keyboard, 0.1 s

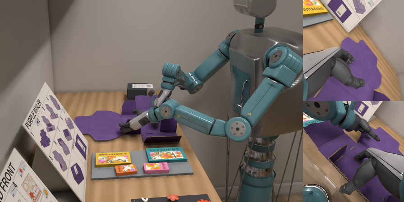R 84 588 1472, 38 92 -10, -88 33 -33, 96, tips 16 -9 122, 21 106 124, 4 106 125. L -90 566 1421, -48 21 85, 65 -56 51, 71, tips 15 -4 124, 21 -90 125, 4 -91 125. Base. Camera 627, 1 32 95, 100 -2 0

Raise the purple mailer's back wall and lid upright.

L> d4 r4 w2 k1 e1 j2 x1
